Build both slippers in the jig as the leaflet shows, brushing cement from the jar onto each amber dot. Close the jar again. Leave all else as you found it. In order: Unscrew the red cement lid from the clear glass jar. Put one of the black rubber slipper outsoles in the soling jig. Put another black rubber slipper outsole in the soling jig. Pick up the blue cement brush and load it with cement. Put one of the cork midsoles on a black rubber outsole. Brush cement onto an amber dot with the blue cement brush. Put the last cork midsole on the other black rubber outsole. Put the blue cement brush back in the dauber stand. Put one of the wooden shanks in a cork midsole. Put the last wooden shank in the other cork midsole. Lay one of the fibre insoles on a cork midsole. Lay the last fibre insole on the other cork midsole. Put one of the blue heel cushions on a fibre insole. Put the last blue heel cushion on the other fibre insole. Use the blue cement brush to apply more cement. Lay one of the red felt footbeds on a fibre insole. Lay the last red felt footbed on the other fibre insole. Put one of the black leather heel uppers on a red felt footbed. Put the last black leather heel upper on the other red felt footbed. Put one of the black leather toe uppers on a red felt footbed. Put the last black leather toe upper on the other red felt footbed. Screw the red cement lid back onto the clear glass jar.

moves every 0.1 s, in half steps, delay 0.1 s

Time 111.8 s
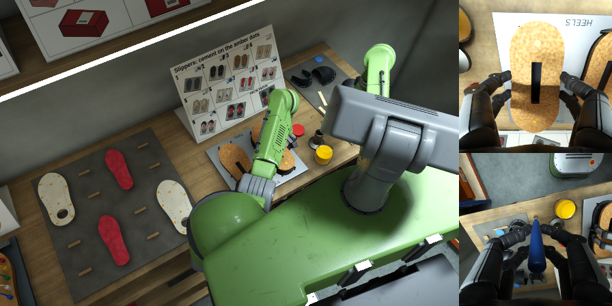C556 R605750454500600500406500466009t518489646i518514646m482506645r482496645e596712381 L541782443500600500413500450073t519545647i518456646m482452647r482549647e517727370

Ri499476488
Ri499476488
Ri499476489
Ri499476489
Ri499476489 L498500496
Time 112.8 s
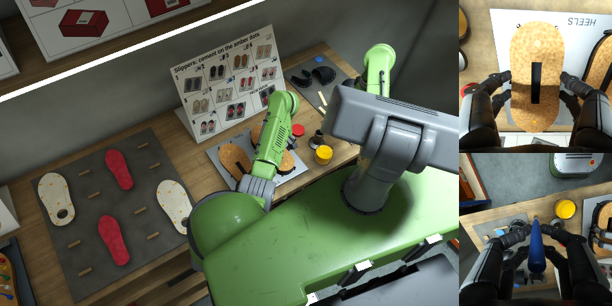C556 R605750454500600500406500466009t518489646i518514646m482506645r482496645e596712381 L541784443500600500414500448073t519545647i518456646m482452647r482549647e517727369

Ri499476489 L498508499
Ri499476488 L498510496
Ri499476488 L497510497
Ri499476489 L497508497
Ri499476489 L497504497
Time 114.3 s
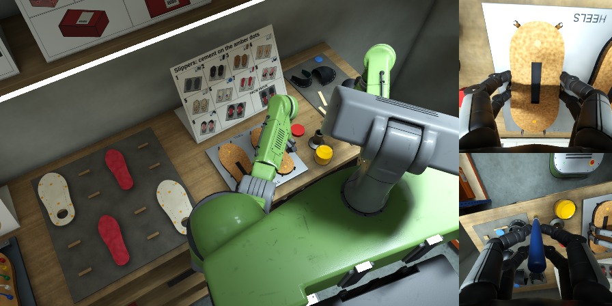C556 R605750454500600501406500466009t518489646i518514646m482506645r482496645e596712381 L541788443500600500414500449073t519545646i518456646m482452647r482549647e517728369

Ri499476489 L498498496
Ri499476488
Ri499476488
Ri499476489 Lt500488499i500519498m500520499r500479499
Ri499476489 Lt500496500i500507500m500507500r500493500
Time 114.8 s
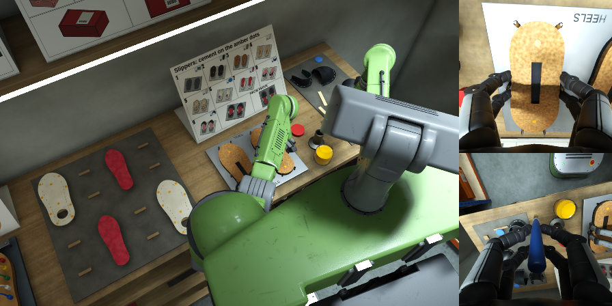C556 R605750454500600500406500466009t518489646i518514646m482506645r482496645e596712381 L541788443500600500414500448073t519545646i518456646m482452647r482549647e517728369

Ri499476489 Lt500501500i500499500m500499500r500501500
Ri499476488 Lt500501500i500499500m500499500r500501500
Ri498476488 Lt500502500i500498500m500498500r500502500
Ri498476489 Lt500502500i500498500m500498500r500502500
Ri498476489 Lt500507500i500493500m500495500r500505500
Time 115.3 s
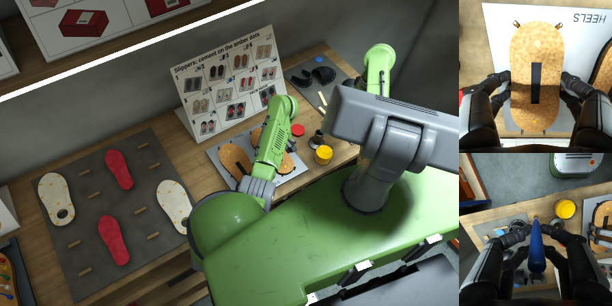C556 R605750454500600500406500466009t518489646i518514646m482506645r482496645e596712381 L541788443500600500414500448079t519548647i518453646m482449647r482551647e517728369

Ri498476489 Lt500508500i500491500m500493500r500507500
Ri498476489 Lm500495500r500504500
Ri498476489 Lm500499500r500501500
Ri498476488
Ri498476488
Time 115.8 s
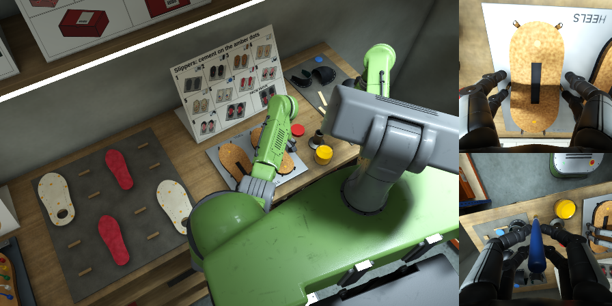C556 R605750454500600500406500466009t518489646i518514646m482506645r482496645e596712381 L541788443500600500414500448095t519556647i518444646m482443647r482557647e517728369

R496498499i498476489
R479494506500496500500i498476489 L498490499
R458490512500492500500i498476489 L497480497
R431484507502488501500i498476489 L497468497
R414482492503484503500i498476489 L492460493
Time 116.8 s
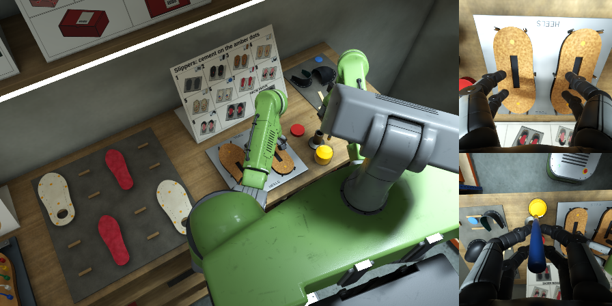C556 R582749445498600502414499450009t518489646i518514646m482506645r482496645e590713372 L526774434500600502413501450096t519556647i518444646m482444647r482556647e510731361

R500518494i498476489 L410474451497504500500
R500510500i498476489 L407474452497504500500
R500506500i498476489 L407476449499504502500
Ri498476489 L407476446497506503500
Ri498476489 L408476445
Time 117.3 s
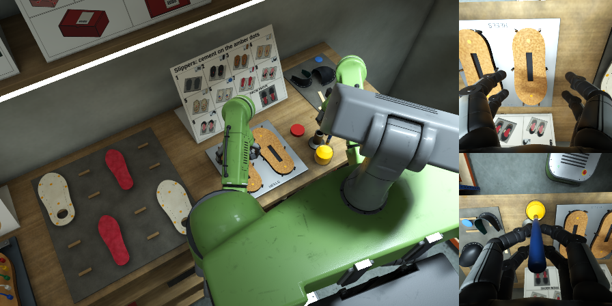C556 R582752445498600501414499449009t518489646i518514646m482506645r482496645e590715371 L505768423501600502412501453096t519556647i518444646m482444647r482556647e502732351

Ri498476489 L407478446499504502500
Ri498476489 L405478448499504502500
Ri498476489 L405480448497506500500
Ri498476489 L408480447
Ri498476489 L407480446497504503500
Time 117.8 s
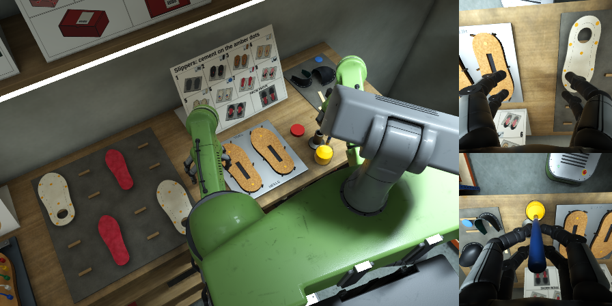C556 R582752445498600502414499449009t518489646i518514646m482506645r482496645e590715371 L478761408501600501409502458096t519556647i518444646m482444647r482556647e494726337

Ri498476489 L407480446497504503500
Ri498476489 L407480446499506502500
Ri498476489 L408480447
Ri498476489 L408480447499504502500
Ri498476489 L407482446499506502500
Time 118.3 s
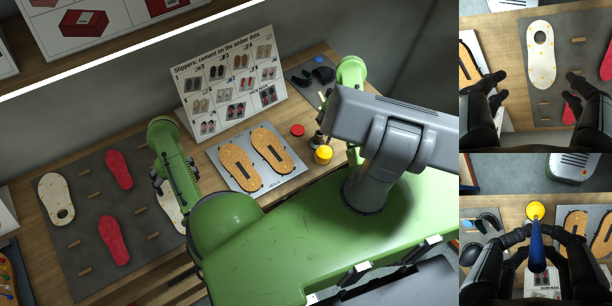C556 R582752445498600502414499449009t518489646i518514646m482506645r482496645e590715371 L457756396501600501408501461096t519556647i518444646m482444647r482556647e490722332

Ri498476489 L407482446
Ri498476489 L408480447499504502500
Ri498476489 L414480450499504502500
Ri498476489 L423484455499504502500e469490505
Ri498476489 L439488463e474494506
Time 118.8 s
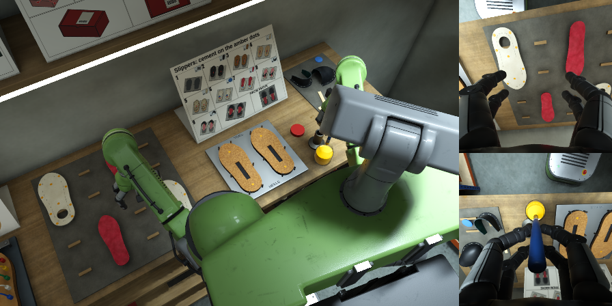C556 R582752445498600502414499449009t518489646i518514646m482506645r482496645e590715371 L433752383501600501406501465096t519556647i518444646m482444647r482556647e484716330

Ri498476489 L457490473499502502500
Ri498476489 L478494486
Ri498476489
Ri498476489
Ri498476489 L503498497
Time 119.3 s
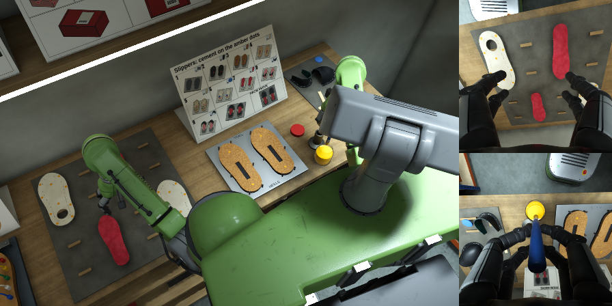C556 R582752445498600502414499449009t518489646i518514646m482506645r482496645e590715371 L425750378501600500406501466096t519556647i518444646m482444647r482556647e479714331

Ri498476489
Ri498476489
Ri498476489 L501500498
R504500498i498476489 L503500500
Ri498476489
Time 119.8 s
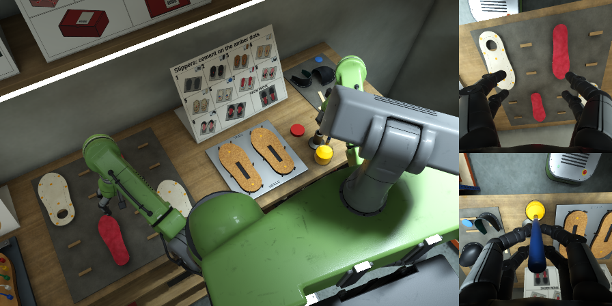C556 R582752445498600502414499449009t518489646i518514646m482506645r482496645e590715371 L425750378501600500406501466096t519556647i518444646m482444647r482556647e480714331

Ri498476489
Ri498476489
Ri498476489
R500504497i498476489
R500516497i498476489e499518502
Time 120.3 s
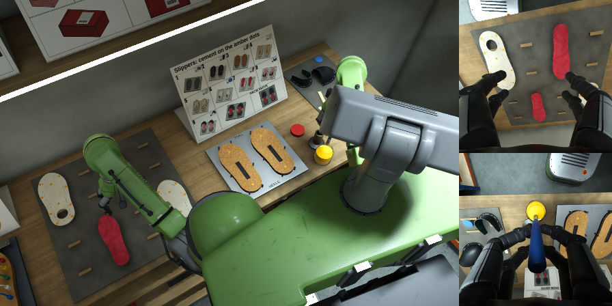C556 R583752445498600502414499449009t518489646i518514646m482506645r482496645e590716371 L426750378501600500406501466096t519556647i518444646m482444647r482556647e480714331

R500530497i498476489
R501544498i498476489
R500548500i498476489
R501548498i498476489
R501540498i498476489
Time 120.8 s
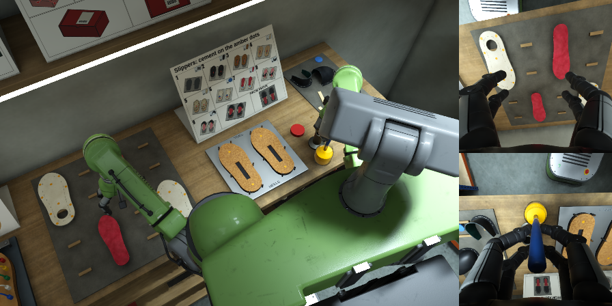C556 R582762445498600501414499449009t518489646i518514646m482506645r482496645e590722371 L426750378501600500406501466096t519556647i518444646m482444647r482556647e480715331

R501530498i498476489
R500518497i498476489
Ri498476489
R501496498i498476489
R501486498i498476489
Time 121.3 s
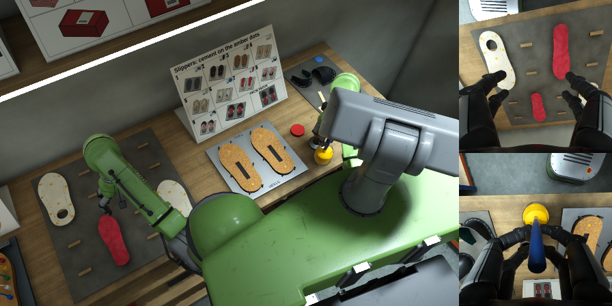C556 R582768445498600502414499449009t518489646i518514646m482506645r482496645e590727370 L426750378501600500406501466096t519556647i518444646m482444647r482556647e480715331

R501472498i498476489
R500462497i498476489
R501454498i498476489
R501452498i498476489
R497454497i498476489
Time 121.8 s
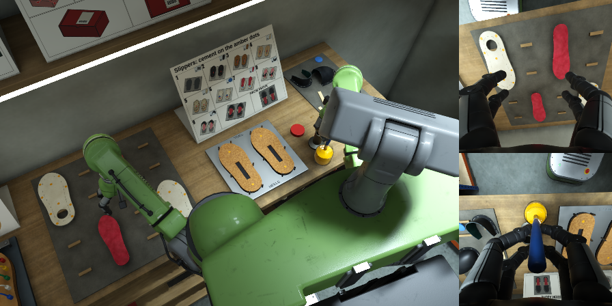C556 R582758445498600502414499449009t518489646i518514646m482506645r482496645e590720371 L426750378501600500406501466096t519556647i518444646m482444647r482556647e480715331

R490460494i498476489
R465476486i498476489
R433500474i498476489
R410522467i498476489
R404534465i498476489
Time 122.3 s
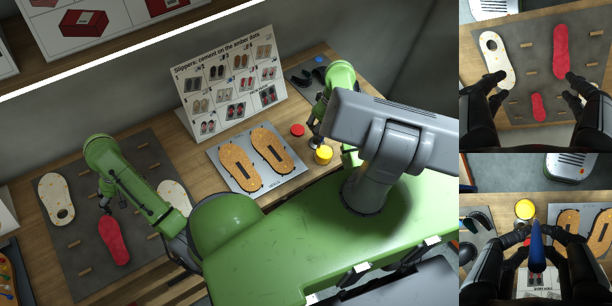C556 R570755440498600502414500449009t518489646i518514646m482506645r482496645e587717368 L426750378500600500406501466096t519556647i518444646m482444647r482556647e480715331

R409540464i498476489
R417540468i498476489
R431536473i498476489
R446528480i498476489
R466520487i498476489
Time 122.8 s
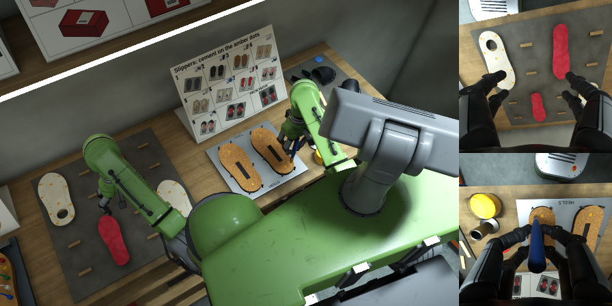C556 R549764433499600502414500449009t518489646i518514646m482506645r482496645e583722365 L425750378501600500406501466096t519556647i518444646m482444647r482556647e480715331

R487516494i498476489
R500516497i498476489
R503516497i498476489
R504512498i498476489
R503506500i498476489
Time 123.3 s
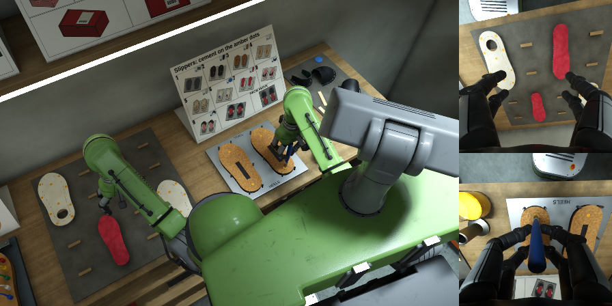C556 R547768432498600502414499449009t518489646i518514646m482506645r482496645e583724364 L425750378501600500406501466096t519556647i518444646m482444647r482556647e480715331

R501498498i498476489
R501488498i498476488 L501498498
R488478490i498476488
R464474474i498476488
R442478463i498476488
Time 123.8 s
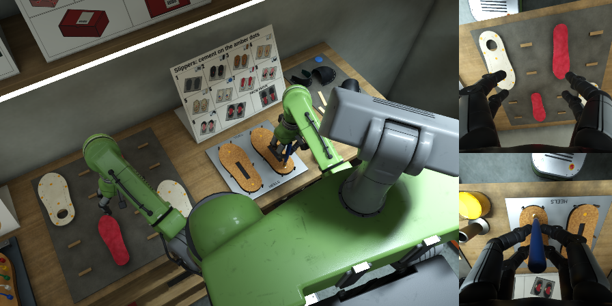C556 R544765430498600502414499449009t518489646i518514646m482506645r482496645e582722364 L425750378501600500406501466096t519556647i518444646m482444647r482556647e480715331

R430488458i498476488
R426496455i498476488
R426498455i498476488
R430502456i498476489
R435510460i498476488
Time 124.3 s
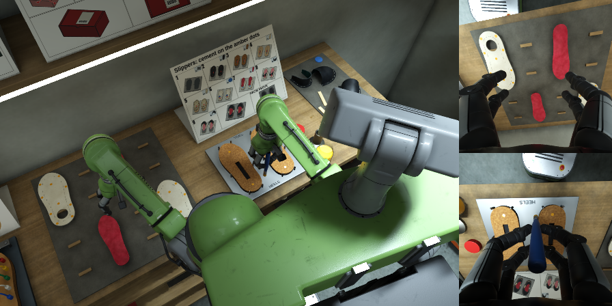C556 R525764419499600502414500449009t518489646i518514646m482506645r482496645e577719363 L425750378501600500406501466096t519556647i518444646m482444647r482556647e480715331

R451514468i498476488
R479514485i498476488
R498514496i498476488
R503516500i498476488
R503514500i498476488
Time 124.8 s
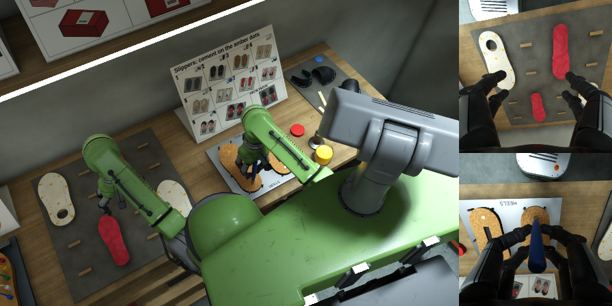C556 R518768415498600502414499449009t518489646i518514646m482506645r482496645e575721362 L425750378501600500406501466096t519556647i518444646m482444647r482556647e480715331

Ri498476488e493524505
Ri498476489
Ri498477489e495516503
Ri498477489
Ri498477489e496510502
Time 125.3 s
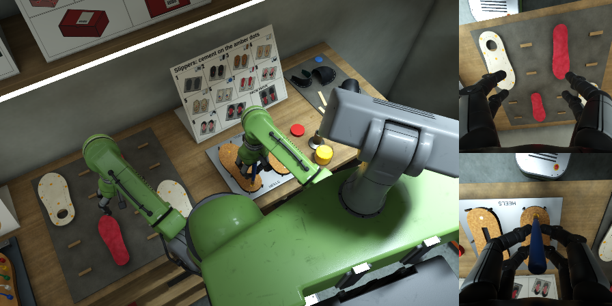C556 R518769415498600501414499449009t518489646i518514646m482506645r482496645e574723363 L425750378501600500406501466096t519556647i518444646m482444647r482556647e480715331

Ri498477489
Ri498477489
Ri498477489
R504498498i498477489
R507490498i498477489
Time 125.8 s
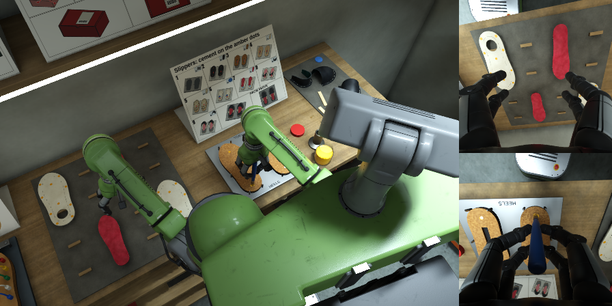C556 R518768415498600501414499449009t518489646i518514646m482506645r482496645e574723363 L425750378501600500406501466096t519556647i518444646m482444647r482556647e480715331

R498482514i498477489
R479480543i498477489
R461484567498500499500i498477489
R454492581i498477489
R450498586i498477489
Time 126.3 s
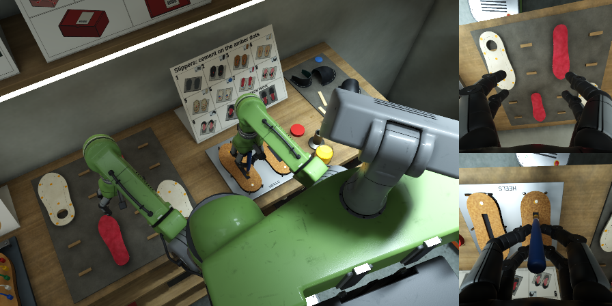C556 R511765427499600500414499449009t518489646i518514646m482506645r482496645e565718374 L425750378500600500406501466096t519556647i518444646m482444647r482556647e480715331

R450498589i498477489
R452498583i498477489
R459500575i498477489
R471506555i498477489
R487510528i498477489
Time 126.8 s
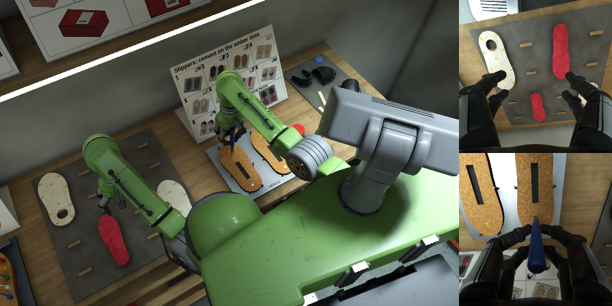C556 R500766447500600500414499449009t518489646i518514646m482506645r482496645e553712389 L425750378500600500406501466096t519556647i518444646m482444647r482556647e480715330

R498514506i498477489
R503516497i498477489
R503512497i498477489
R503506497502500501500i498477489
R504500498i498477489
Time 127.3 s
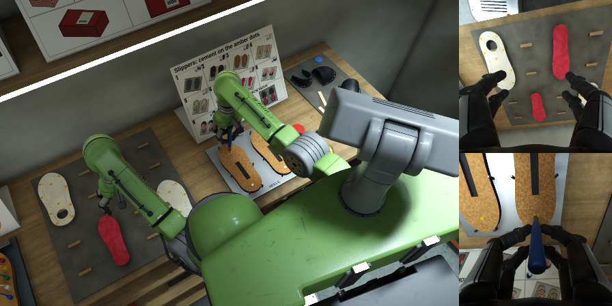C556 R498769449498600501414499449009t518489646i518514646m482506645r482496645e551712391 L425750378501600500406501466096t519556647i518444646m482444647r482556647e480715330

R503490500i498477489
R516480509i498477489
R540472521i498477489
R563478531i498477489
R575488538i498477489
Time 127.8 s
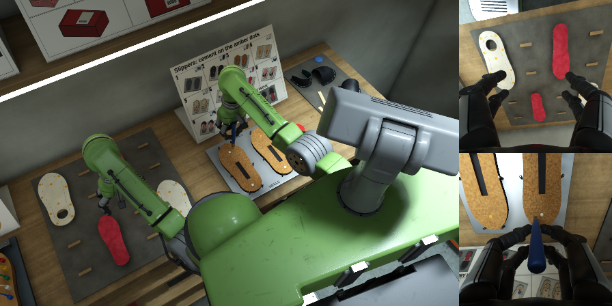C556 R503765452498600501414499449009t518489646i518514646m482506645r482496645e553711392 L425751378501600500406501466096t519556647i518444646m482444647r482556647e480715330

R580496542i498477489
R578498544i498477489
R574502543i498477489
R570510539i498477489
R553514527i498477489
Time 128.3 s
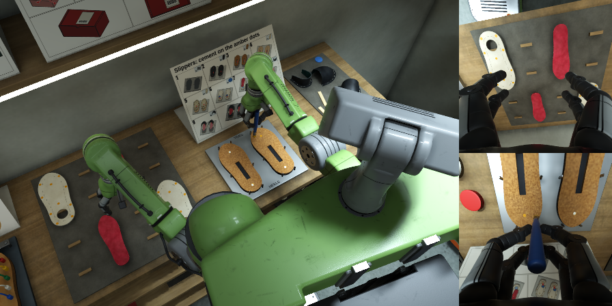C556 R525765464498600501414499449009t518489646i518514646m482506645r482496645e564712397 L425750378501600500406501466096t519556647i518444646m482444647r482556647e480715330

R528514511i498477489
R508514499i498477489
R500516497i498477489
R500512497i498477489
R501506498i498477489
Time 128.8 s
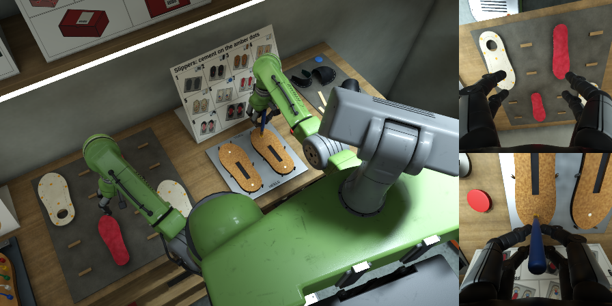C556 R528768466498600501414499449009t518489646i518514646m482506645r482496645e565714397 L425750378501600500406501466096t519556647i518444646m482444647r482556647e480715330

R503502497i497477489
R503492497i497477489
R503480497i497477489
R501468498i497477489
R501464498i497477489
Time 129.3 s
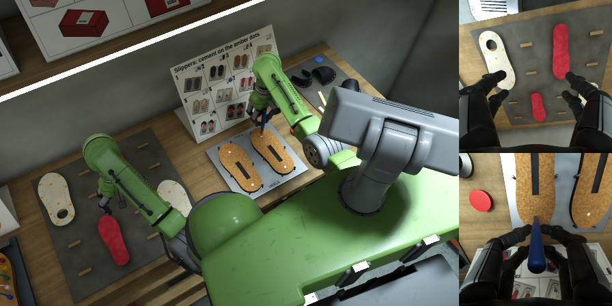C556 R528765466498600501414499449009t518489646i518514646m482506645r482496645e565712397 L425750379501600500406501466096t519556647i518444646m482444647r482556647e480715330

R501466498i497477489
R503474497i497477489
Ri497477489
Ri497477489
Ri497477489
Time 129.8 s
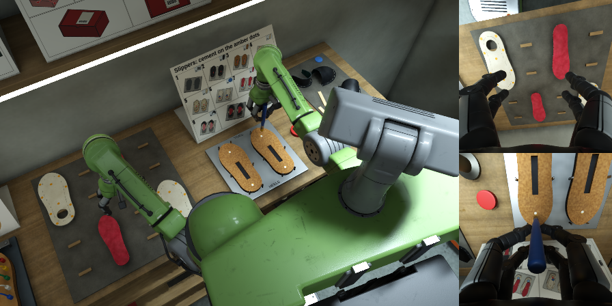C556 R528760466498600501414499449009t518489646i518514646m482506645r482496645e565710398 L425750378501600500406501466096t519556647i518444646m482444647r482556647e480715330

Ri497477489
R513494498i497477489
R534486495i497477489
R562476493i497477489
R587468491i497477489
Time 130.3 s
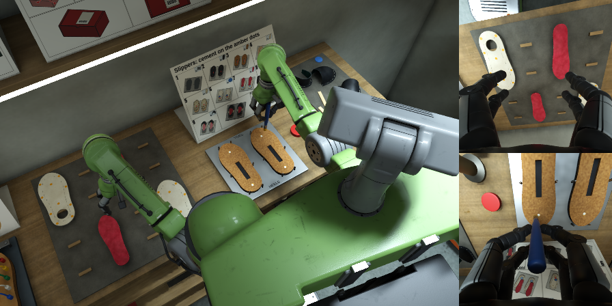C556 R534758465498600501414499449009t518489646i518514646m482506645r482496645e568710396 L425750378501600500406501466096t519556647i518444646m482444647r482556647e480715330

R603464488i497477489
R607466489i497477489
R607468489i497477489e544504485 Le499498502
R607470489500500497500i497477489e543496484
R610478489i497477489e544484480 Le499500502
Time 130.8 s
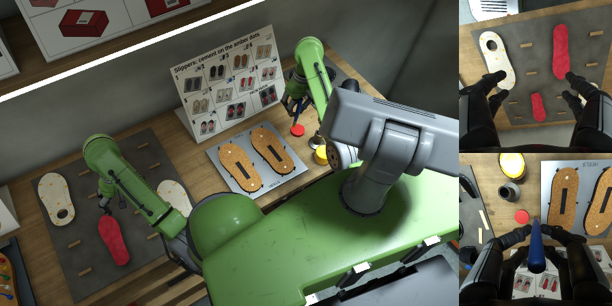C556 R559750463498600502414499449009t518489646i518514646m482506645r482496645e579710391 L426750378501600500406501466096t519556647i518444646m482444647r482556647e480714330

R608486488i497477489
R589504489i497477489
R552520495i497477489
R521526497i497477489
R505522497i497477489
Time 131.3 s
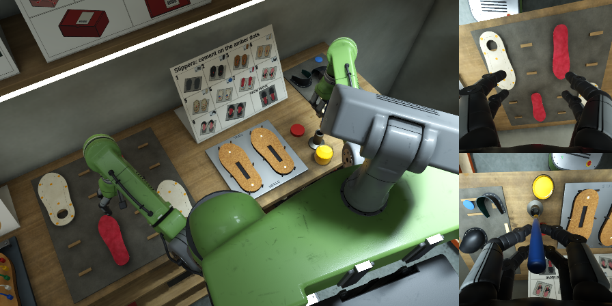C556 R580751461499600502414500449009t518489646i518514646m482506645r482496645e588711387 L426750378500600500406501466096t519556647i518444646m482444647r482556647e480714330

R501512498i497477489
R501506498i497477489
R500502497i497477489
Ri497477489
R501500498i497477489
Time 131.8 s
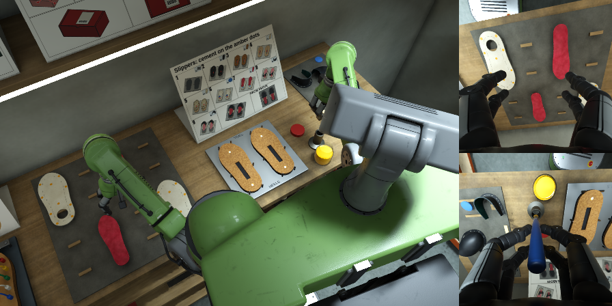C556 R580753461499600502414500449009t518489646i518514646m482506645r482496645e588712386 L426750378501600500406501466096t519556647i518444646m482444647r482556647e480714330

Ri497477489
Ri497477489
Ri497477489
Ri497477489
R501502496i497477489
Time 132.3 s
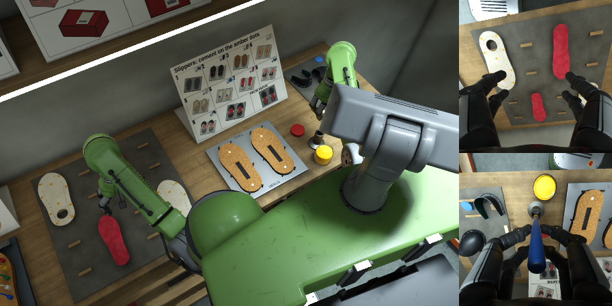C556 R580753461499600502414500449009t518489646i518514646m482506645r482496645e588712386 L425750378501600500406501466096t519556647i518444646m482444647r482556647e480714330

R501508496502500501500i497477489
R500516494i497477489
R500524494i497477489
R501530496i497477489
R501530498i497477489
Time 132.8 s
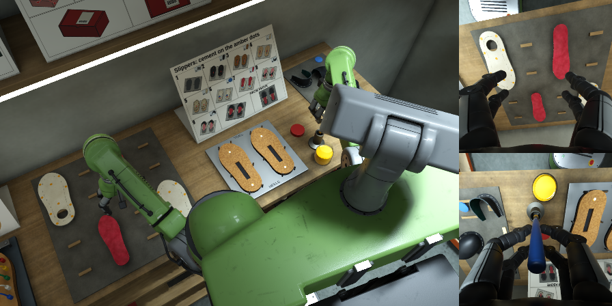C556 R579759461499600502414500449009t518489646i518514646m482506645r482496645e588716385 L426750378501600500406501466096t519556647i518444646m482444647r482556647e480714330

R501530498i497477489
R501530498502500501500i497477489
R500532497i497477489
R501530498i497477489
R500528500i497477489
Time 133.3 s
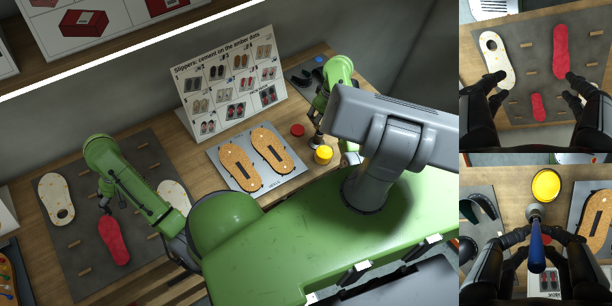C556 R579766461498600502414500449009t518489646i518514646m482506645r482496645e588719384 L426750378501600500406501466096t519556647i518444646m482444647r482556647e480714330

R500528500i497477489
R500522497i497477489
R501516498i497477489
R501510498i497477489
Ri497477489
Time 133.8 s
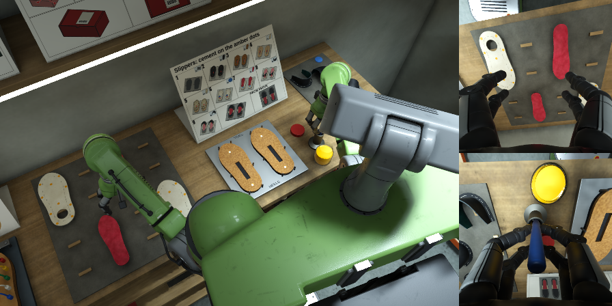C556 R579773461498600502414500449009t518489646i518514646m482506645r482496645e588723384 L426750378501600500406501466096t519556647i518444646m482444647r482556647e480714330

Ri497477489
Ri497477489
Ri497477489
Rt500508497i498488496m500488495r500512495
Rt500499500i500499500m500499500r500501500
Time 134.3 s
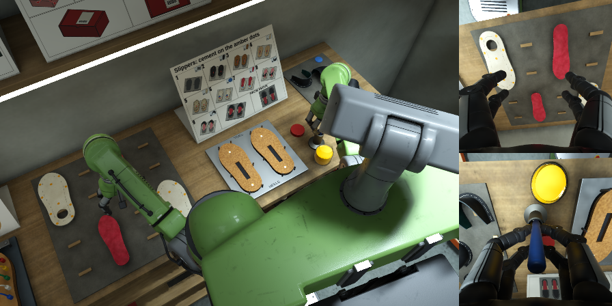C556 R579773461498600503414500449009t518489646i518514646m482507646r482496646e588723384 L426750378501600500406501466096t519556647i518444646m482444647r482556647e480714330

Ri500501500m500501500r500499500
Rt500499500i500501500m500501500r500499500
Rt500499499i500502499m500502499r500498499
Rt500498499i500502499m500502499r500498499
Rt500491500i500509500m500511500r500487500
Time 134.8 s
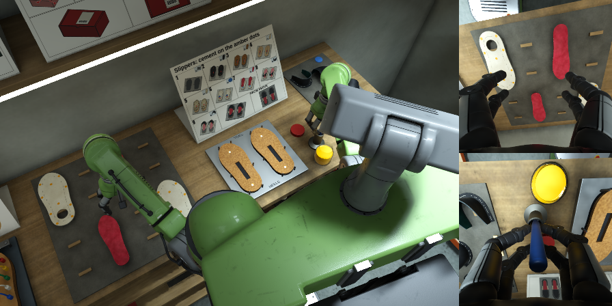C556 R579773461498600503414500449015t518486646i518517646m482509646r482493646e588723384 L426750378501600500406501466096t519556647i518444646m482444647r482556647e480714330

Rt500489501i500511501m500514501r500484501
Rt500492501i500508501r500485501
Rt500497500i500503500
Ri500498500m500503500
Ri500498500
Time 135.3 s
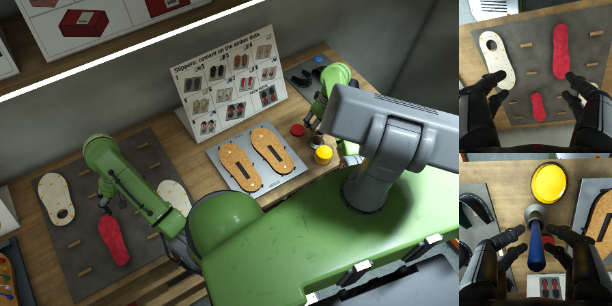C556 R579773461498600503414500449033t518476647i518526646m482523647r482477647e588723384 L426750378501600500406501466096t519556647i518444646m482444647r482556647e480714330

R500494497m500501500
R500486497
R501474498
R501464498
R501456498
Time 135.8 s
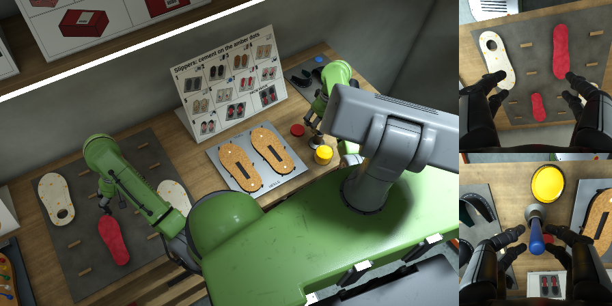C556 R579769461498600503414500449031t518476647i518524647m482524646r482476647e588722384 L426750378501600500406501466096t519556647i518444646m482444647r482556647e480714330

R500454497
R500454497
R501456498
R501456498
R501454498
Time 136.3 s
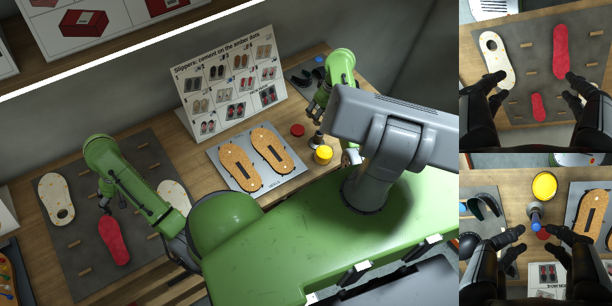C556 R579756461498600503414500449031t518476647i518524647m482524646r482476647e588714385 L426750378501600500406501466096t519556647i518444646m482444647r482556647e480714330

R505464504498504499500
R512478513498510499500
R522506524496520499500
R532540536494530498500
R539566544494534498500
